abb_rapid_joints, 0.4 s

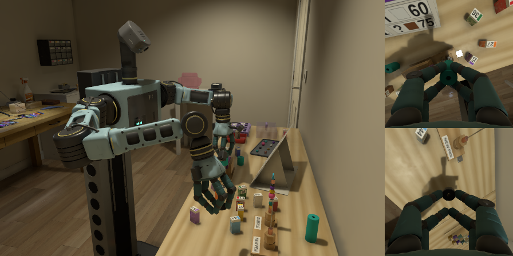R joints 81 57 -71 92 -108 86 -137, 581 -322 172, 34 -6 -94, 93 -16 34, 18, tips 19 -17 130, 19 17 131, -19 6 127, -19 -7 127. L joints 77 41 -74 116 -99 100 -28, 425 119 138, 7 0 -100, -17 -99 -1, 5, tips 19 10 130, 19 -12 130, -19 -11 130, -19 10 130. Torso joints 655. Base. Camera 826 -926 575, -45 85 -28, 89 46 -1
T_ROB_R: MoveAbsJ [80.6,57.3,-71.1,92.4,-108.4,86.3,-137.2], vmax, fine, tool0;
T_ROB_R: g_MoveTo 18.3;
T_ROB_R: Set_thumb [18.8,-17.0,130.3];
T_ROB_R: Set_index [18.6,17.4,131.2];
T_ROB_R: Set_middle [-18.6,5.6,126.8];
T_ROB_R: Set_ring [-18.6,-6.9,127.2];
T_ROB_L: MoveAbsJ [77.5,41.4,-73.7,115.8,-98.9,99.7,-27.9], vmax, fine, tool0;
T_ROB_L: g_MoveTo 5.1;
T_ROB_L: Set_thumb [19.1,9.7,130.2];
T_ROB_L: Set_index [18.6,-11.6,130.2];
T_ROB_L: Set_middle [-18.6,-10.6,130.4];
T_ROB_L: Set_ring [-18.6,9.8,130.4];
Set_torso [654.7];
Set_base [0.0,0.0,0.0];

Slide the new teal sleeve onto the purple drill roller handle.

T_ROB_R: g_MoveTo 3.8;
T_ROB_R: Set_thumb [18.8,-5.9,126.6];
T_ROB_R: Set_index [18.6,1.0,124.9];
T_ROB_R: Set_middle [-18.6,-0.1,124.1];
T_ROB_R: Set_ring [-18.6,-2.2,125.0];
T_ROB_L: MoveAbsJ [76.1,41.7,-74.7,115.9,-100.6,98.3,-28.0], vmax, fine, tool0;
T_ROB_L: g_MoveTo 0.0;
T_ROB_L: Set_thumb [18.1,6.7,129.2];
T_ROB_L: Set_index [19.6,-5.6,127.2];
T_ROB_L: Set_middle [-17.6,-3.7,127.5];
T_ROB_L: Set_ring [-17.6,3.8,127.4];
Set_base [-0.1,0.0,0.0];
